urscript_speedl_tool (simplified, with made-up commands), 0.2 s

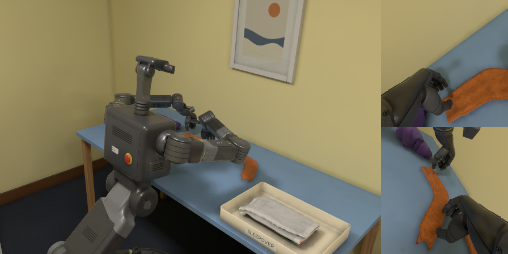R 110 887 1814, 0 100 0, 15 0 99, 39, tips 15 20 124, 21 74 125, 4 74 125, -12 75 121, -28 77 109. L 27 887 2034, 0 100 0, -66 0 -75, 33, tips 15 -23 124, 21 -71 125, 4 -71 125, -13 -72 122, -28 -73 109. Base. Camera 1721, 1 40 92, 100 -3 0

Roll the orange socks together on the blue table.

right: speedl(in_tool([0.019, -0.009, 0.048, 0.00, 0.00, -0.06]), a=5)
right: rq_move(151)
right: set_thumb([0.000, 0.000, 0.000])
right: set_index([0.000, 0.000, 0.000])
right: set_middle([0.000, 0.000, 0.000])
right: set_ring([0.000, 0.000, 0.000])
right: set_little([0.000, 0.000, 0.000])
left: speedl(in_tool([-0.010, 0.029, 0.050, 0.00, 0.00, -0.06]), a=5)
left: rq_move(167)
left: set_thumb([0.000, 0.000, 0.000])
left: set_index([0.000, 0.000, 0.000])
left: set_middle([0.000, 0.000, 0.000])
left: set_ring([0.000, 0.000, 0.000])
left: set_little([0.000, 0.000, 0.000])
set_base([0.000, 0.000, 0.00])
